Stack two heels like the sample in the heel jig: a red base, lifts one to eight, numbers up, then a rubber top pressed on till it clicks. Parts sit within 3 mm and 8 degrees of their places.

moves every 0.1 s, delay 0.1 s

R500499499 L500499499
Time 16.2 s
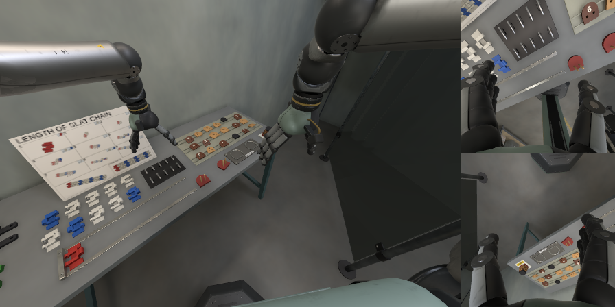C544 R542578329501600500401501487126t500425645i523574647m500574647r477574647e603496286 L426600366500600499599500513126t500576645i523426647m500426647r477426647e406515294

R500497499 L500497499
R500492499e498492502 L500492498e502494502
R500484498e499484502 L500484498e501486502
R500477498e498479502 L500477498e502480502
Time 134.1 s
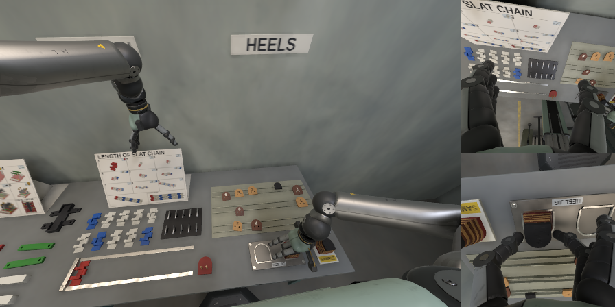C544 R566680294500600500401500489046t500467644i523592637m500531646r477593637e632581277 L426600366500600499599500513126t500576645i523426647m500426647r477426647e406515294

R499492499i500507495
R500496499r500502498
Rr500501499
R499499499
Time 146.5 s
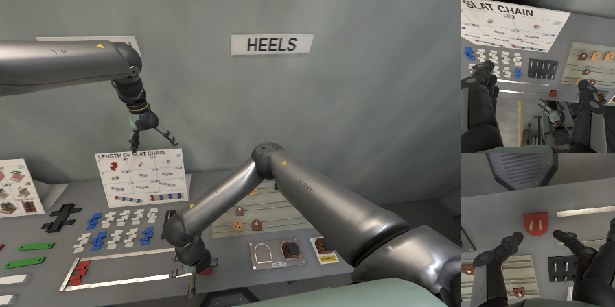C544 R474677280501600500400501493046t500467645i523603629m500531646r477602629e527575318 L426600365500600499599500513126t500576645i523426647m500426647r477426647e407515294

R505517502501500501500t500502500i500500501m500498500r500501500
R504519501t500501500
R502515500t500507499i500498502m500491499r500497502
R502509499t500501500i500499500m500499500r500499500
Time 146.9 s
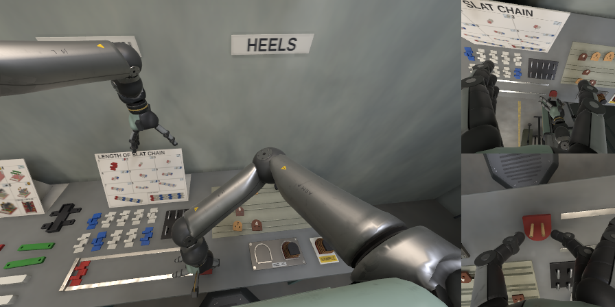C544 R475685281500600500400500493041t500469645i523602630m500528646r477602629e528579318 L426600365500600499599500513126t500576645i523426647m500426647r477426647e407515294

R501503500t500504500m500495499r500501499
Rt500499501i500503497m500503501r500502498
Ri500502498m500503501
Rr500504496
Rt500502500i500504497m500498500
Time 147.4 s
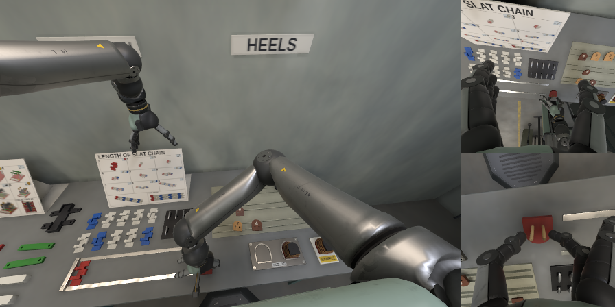C544 R475686281500600500400500493036t500472645i523599633m500526646r477597634e529581317 L426600365500600499599500513126t500576645i523426647m500426647r477426647e407515294

Rt500505500m500495500
hold
Rt500505500m500495500
Rt500505500m500495500
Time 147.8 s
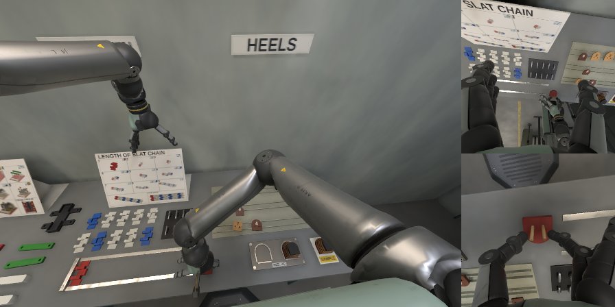C544 R475686281500600500400500493029t500475645i523602630m500522646r477598633e529581317 L426600365500600499599500513126t500576645i523426647m500426647r477426647e407515294

Rt500505500m500495500
Rt500505500m500495500
Rt500502499m500496499
Rt500506497i500497503m500490496r500503498
Rt500510496i500494505m500484494r500499501
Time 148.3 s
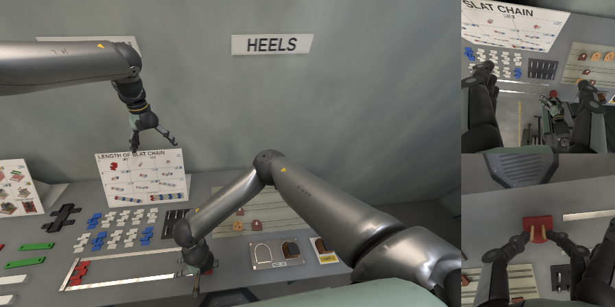C544 R475686281500600500400500493023t500479645i523603629m500519647r477598633e529581317 L426600365500600499599500513126t500576645i523426647m500426647r477426647e407515294

R501498499t500511496i500494505m500484494r500495503
R502492499i500494505r500493505
R507486500i500494505r500494505
R520483503t500510497i500494505r500493504e517487510
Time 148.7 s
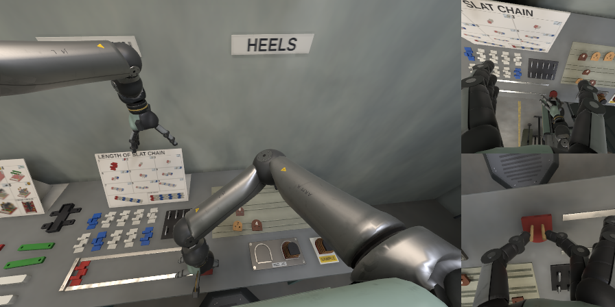C544 R475685281500600500400500493021t500479644i523597634m500518646r477594636e529580318 L426600365500600499599500513126t500576645i523426647m500426647r477426647e407515294

R532484505500499500500t500507498i500494505m500490496r500493504e527485513
R542490507t500504499i500497502m500493498e536488513
R548495508r500495503e544491512
R550497509500499500500i500502499e548491510
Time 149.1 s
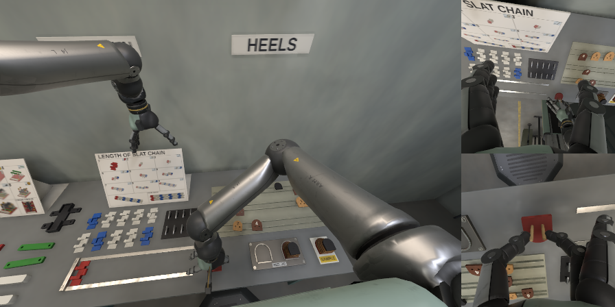C544 R487679283500600501400500492021t500479645i523590639m500518646r477586641e539574322 L426600365500600499599500513126t500576645i523426647m500426647r477426647e407515294

R549497509r500498501
R549497509
R550498509500499499500
R550499509e553490496
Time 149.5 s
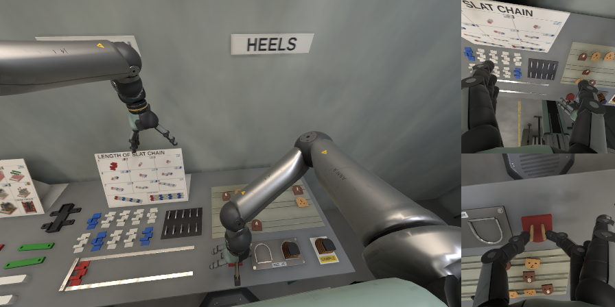C544 R508678287499600500400499491022t500479645i523591639m500518647r477583643e561571325 L426599365500600499599500513126t500576645i523426647m500426647r477426647e407515294

R548499509e557491492
R545500508e563500485
R539503507500499500500
R527506504
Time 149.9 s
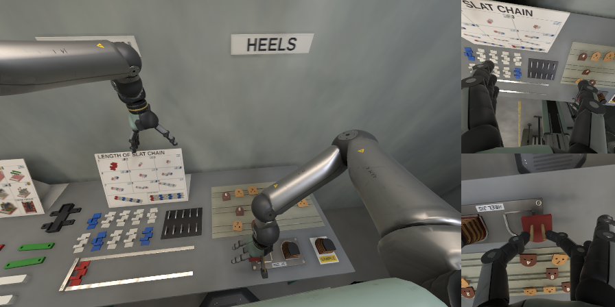C544 R528678291500600500400500490022t500479645i523592638m500518647r477584642e585569321 L426599365500600499599500513126t500576645i523426647m500426647r477426647e406515294

R513506502
hold
hold
hold
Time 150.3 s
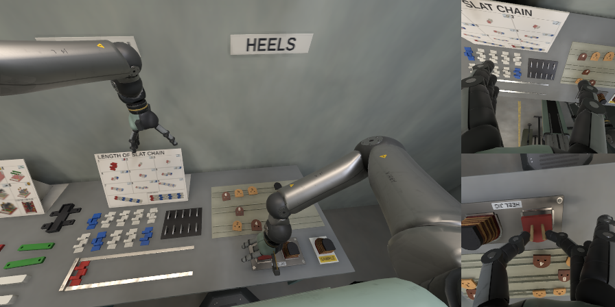C544 R536680292500600500401500489022t500479645i523592638m500518647r477584642e594569317 L426599365500600499599500513126t500576645i523426647m500426647r477426647e406515294

hold
hold
hold
hold
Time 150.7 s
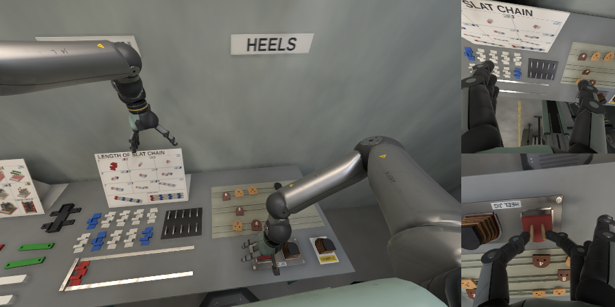C544 R536680292500600500401500490022t500479645i523592638m500518647r477584642e595569317 L426599365500600499599500513126t500576645i523426647m500426647r477426647e406515294

R499500499
hold
hold
hold
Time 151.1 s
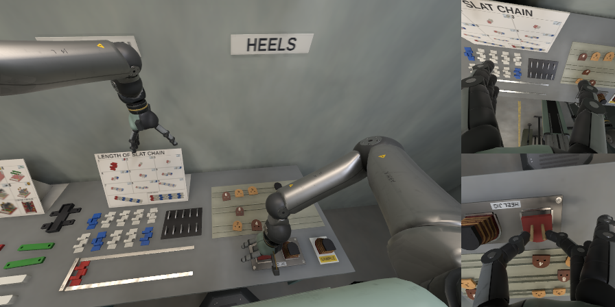C544 R536680292500600500401500490022t500479645i523592638m500518647r477584642e594569317 L426599365500600499599500513126t500576645i523426647m500426647r477426647e406515294

R500500497501500501500e504504497
R501501496503500501500e508510494
R502502496504501501500e510512493
R502502496503501502500e509509492
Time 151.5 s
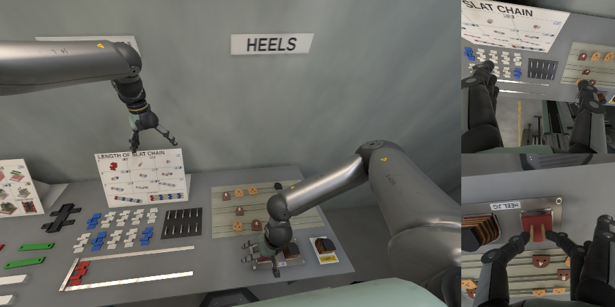C544 R536681292499600502401499490022t500479645i523592638m500518647r477584642e596572316 L426599365500600499599500513126t500576645i523426647m500426647r477426647e406515294

R501503497
R500503498
R500503499501500500500
R499503499
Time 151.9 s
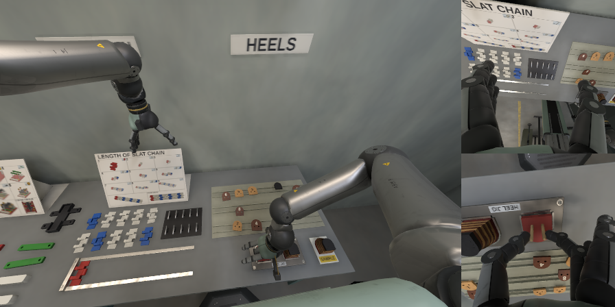C544 R536682291497600504400498490022t500479645i523592638m500518647r477584642e598574314 L426599365500600499599500513126t500576645i523426647m500426647r477426647e406515294

R499503499
R500504499
hold
hold
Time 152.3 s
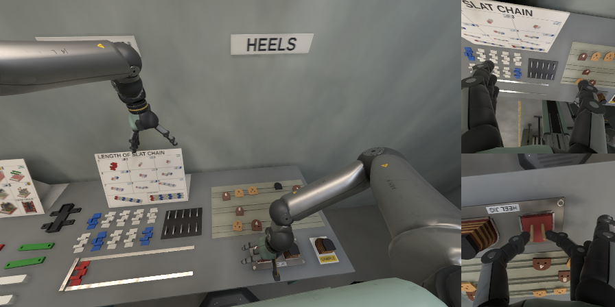C544 R536684291497600505400498490022t500479645i523592638m500518647r477584642e598576314 L426599365500600499599500513126t500576645i523426647m500426647r477426647e406515294

hold
Rt500502500m500496499
Rt500501500m500499500
Rt500499500m500501500
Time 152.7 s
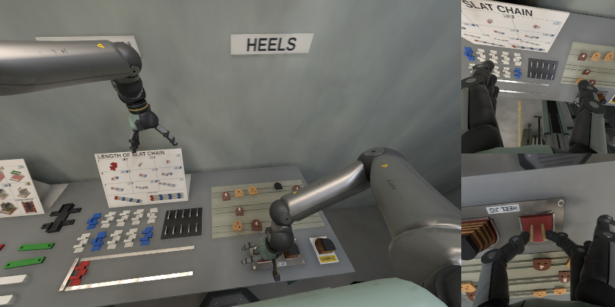C544 R536684291497600505400498490022t500478645i523592638m500519647r477584642e598576314 L426599365500600499599500513126t500576645i523426647m500426647r477426647e406515294

hold
Rt500499500m500501500
Rt500498500m500501500
Rt500495500m500505500r500501499
Rt500492500i500506496m500509500r500510494
Rt500489500i500507494m500511500r500512492
